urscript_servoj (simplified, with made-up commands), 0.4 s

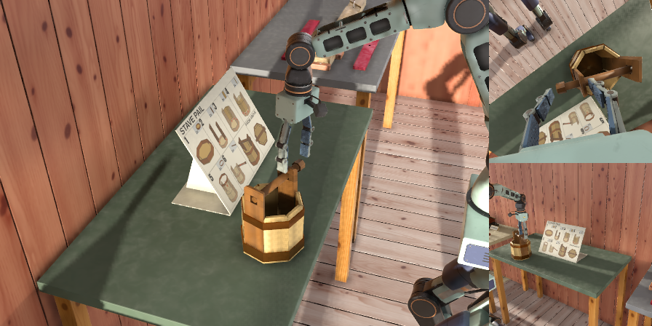R joints 3 21 17 92 -5 66 33, 521 102 1039, 2 4 -100, 32 95 4, 83. Torso joints 320. Base. Camera 175 1260 1856, 31 -76 -57, -93 -36 -3
servoj([0.0489, 0.3664, 0.3007, 1.6093, -0.0786, 1.1530, 0.5846])
rq_move(102)
set_torso([0.320])
set_base([0.000, 0.000, 0.0000])

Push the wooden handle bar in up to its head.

servoj([0.0466, 0.3742, 0.2985, 1.6248, -0.0821, 1.1301, 0.5873])
set_base([0.000, 0.000, 0.0001])
